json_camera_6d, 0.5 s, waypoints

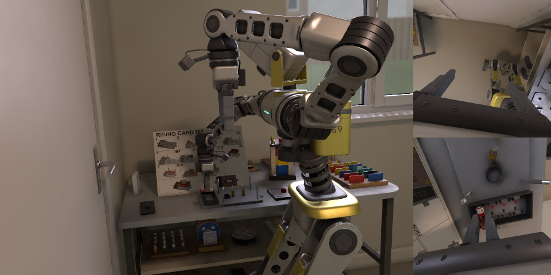R 2 214 1459, 5 98 19, 15 18 -97, 13. L 44 -37 780, 6 98 19, -4 -19 98, 110. Base. Camera 1293, -6 -98 -19
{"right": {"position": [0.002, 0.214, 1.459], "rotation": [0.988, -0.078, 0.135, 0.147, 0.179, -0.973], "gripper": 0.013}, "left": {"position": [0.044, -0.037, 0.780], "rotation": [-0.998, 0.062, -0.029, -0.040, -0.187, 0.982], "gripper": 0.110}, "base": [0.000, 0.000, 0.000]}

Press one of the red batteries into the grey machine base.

{"right": {"position": [0.003, 0.231, 1.462], "rotation": [0.988, -0.077, 0.136, 0.148, 0.179, -0.973], "gripper": 0.000}, "left": {"position": [0.044, -0.037, 0.780], "rotation": [-0.998, 0.061, -0.029, -0.040, -0.187, 0.982], "gripper": 0.110}, "base": [0.000, 0.000, 0.000]}
